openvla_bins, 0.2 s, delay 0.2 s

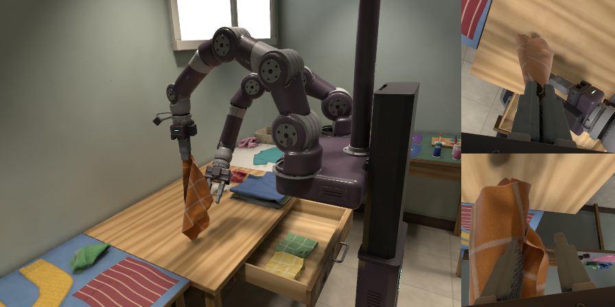R -72 171 1158, -24 89 -40, 96 16 -21, 37. L -158 9 1090, 7 94 33, 30 -33 90, 7. Base. Camera 1485, -7 -94 -32

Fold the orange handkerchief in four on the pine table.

128 129 127 128 128 128 59 128 128 128 128 128 128 12 128 128 128
